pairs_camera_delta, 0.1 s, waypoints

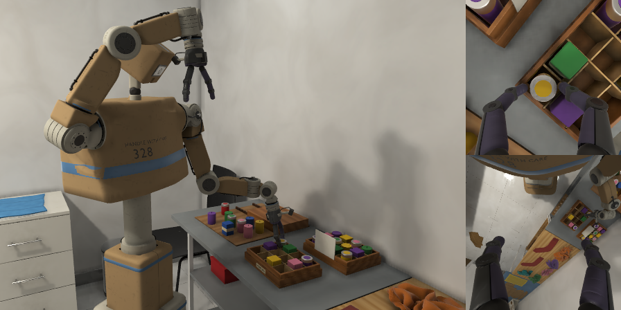R -105 -188 1232, 11 98 14, 50 -17 85, 126, tips 0 -74 146, 0 74 147. L 211 376 1683, 25 96 12, -30 19 -94, 52, tips 0 34 146, 0 -34 146. Base. Camera 781, 1 -98 -21

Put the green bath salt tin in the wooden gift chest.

R: position x=-1 y=+0 z=+0 | L: position x=+0 y=-20 z=-4 rotation rx=+0.0 ry=+0.0 rz=-0.3 grip=+2 thumb thumb_x=+0 thumb_y=+2 thumb_z=+0 index index_x=+0 index_y=-1 index_z=+0 | base forward=+0 left=+0 turn_left=+0.0
